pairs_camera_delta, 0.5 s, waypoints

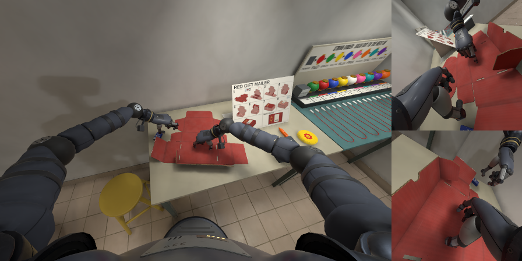R 40 99 762, 0 64 77, -99 -13 10, 49, tips 16 2 124, 16 90 125, 6 44 73, -10 41 64, -21 40 58. L -151 6 757, 16 61 78, -96 28 -2, 30, tips 16 -16 107, 16 -78 108, 6 -43 74, -10 -40 66, -22 -39 60. Base. Head 0 50. Camera 1443, 0 -64 -76

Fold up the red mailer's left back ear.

R: position x=+7 y=+15 z=+16 rotation rx=-0.5 ry=+0.4 rz=+0.1 grip=+1 thumb thumb_x=+0 thumb_y=+0 thumb_z=+0 index index_x=-1 index_y=+1 index_z=+0 middle middle_x=+0 middle_y=+0 middle_z=+0 ring ring_x=+0 ring_y=+0 ring_z=+0 little little_x=+0 little_y=+0 little_z=+0 | L: position x=+9 y=+27 z=+78 rotation rx=-0.2 ry=-1.5 rz=+0.3 grip=+1 thumb thumb_x=+0 thumb_y=+0 thumb_z=+0 index index_x=+0 index_y=-1 index_z=+0 middle middle_x=+0 middle_y=+0 middle_z=+0 ring ring_x=+0 ring_y=+0 ring_z=-1 little little_x=+0 little_y=+0 little_z=+0 | base forward=+0 left=+0 turn_left=+0.0 | head pan=+0.1 tilt=-0.1
